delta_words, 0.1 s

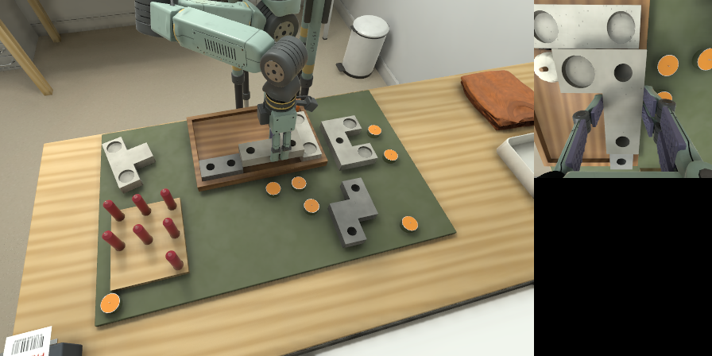R 40 602 472, -1 100 -1, 25 0 -97, 53. Base. Camera 701, 2 85 53, 100 -3 0

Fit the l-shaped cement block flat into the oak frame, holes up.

R right 1 down 2 away 3 tipright 1 close 12
